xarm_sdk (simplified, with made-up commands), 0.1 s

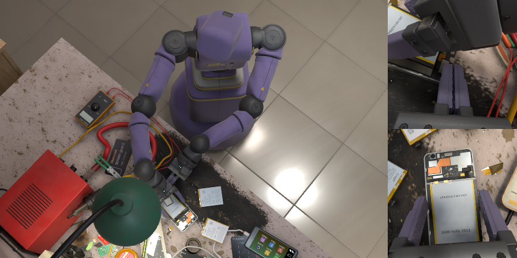R 616 -213 36, 55 43 -72, 62 -79 0, 61. L 543 -230 21, 64 -67 -39, -65 -73 20, 1. Camera 922 -162 1736, -32 2 -95, 8 100 0
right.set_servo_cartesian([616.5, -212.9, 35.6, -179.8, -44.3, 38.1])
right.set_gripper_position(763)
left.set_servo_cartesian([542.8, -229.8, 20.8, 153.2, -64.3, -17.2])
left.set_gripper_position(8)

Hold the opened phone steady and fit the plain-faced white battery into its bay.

right.set_servo_cartesian([615.7, -213.5, 30.7, -179.7, -44.3, 38.1])
right.set_gripper_position(684)
left.set_servo_cartesian([542.2, -229.1, 18.8, 153.2, -64.2, -17.2])
left.set_gripper_position(66)
